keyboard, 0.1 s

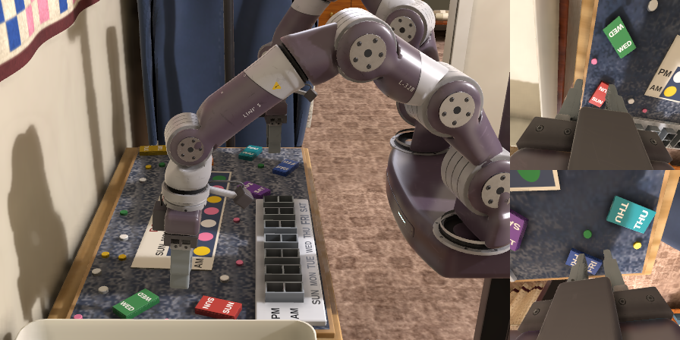R 47 619 1457, 0 100 -1, -10 1 99, 29. L -114 576 849, -9 100 -1, 0 1 100, 40. Base. Camera 1466, 0 43 90, 100 0 0

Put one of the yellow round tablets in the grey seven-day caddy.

R> a1 f3 w18
